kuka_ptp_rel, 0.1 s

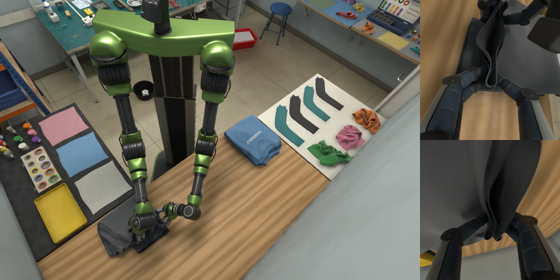R joints -18 32 50 -30 -100 -23, 661 -122 854, 37 -10 -92, 64 75 18, 4, tips 0 -10 143, 12 10 146, -12 10 145. L joints -8 17 62 65 -90 35, 571 -23 853, 31 -59 -74, -70 -67 25, 3, tips 0 11 143, 12 -10 145, -12 -10 145. Torso joints 711. Base. Camera 860 183 2160, -54 3 -84, -4 100 7

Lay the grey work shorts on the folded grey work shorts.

R: PTP_REL {A1 0.12, A2 -0.07, A3 0.28, A4 0.33, A5 0.13, A6 -0.11}
R: GRIP(21.0)
R: SET_thumb({thumb_x 0.0, thumb_y -3.0, thumb_z 0.3})
R: SET_index({index_x 0.0, index_y 2.8, index_z 0.2})
R: SET_middle({middle_x 0.0, middle_y 2.4, middle_z 0.2})
L: PTP_REL {A1 0.00, A2 -0.05, A3 0.14, A4 -0.40, A5 0.22, A6 -0.32}
L: GRIP(21.1)
L: SET_thumb({thumb_x 0.0, thumb_y 3.2, thumb_z 0.2})
L: SET_index({index_x 0.0, index_y -3.0, index_z -0.2})
L: SET_middle({middle_x 0.0, middle_y -2.2, middle_z -0.2})
